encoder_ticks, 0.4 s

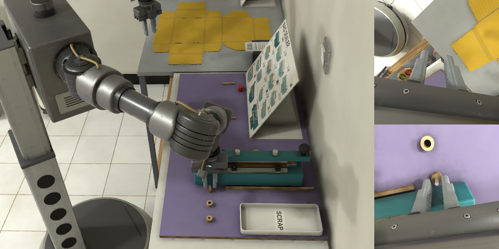R joints 91 71 -123 121 -61 -15 -102, 346 -448 849, 0 0 -100, -85 53 0, 18. L joints -61 143 40 107 -54 13 70, 510 340 984, 0 0 -100, 99 11 0, 28. Torso joints 778. Base. Camera -142 -1332 1973, 33 69 -65, 88 -47 -6
3078,2855,650,3420,1351,1873,882,18,1352,3671,2506,3264,1431,2196,2847,28,778,0,0,2048

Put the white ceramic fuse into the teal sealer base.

3063,2853,656,3415,1360,1867,876,0,1354,3671,2506,3265,1430,2197,2847,28,777,0,0,2048
